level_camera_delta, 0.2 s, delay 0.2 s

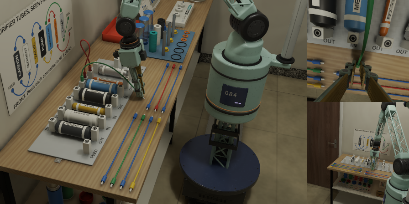R -10 1034 1491, 21 98 -5, 25 0 97, 13. Base. Camera 1075, 3 59 81, 100 -5 0

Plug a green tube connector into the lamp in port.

R497490500500500500487
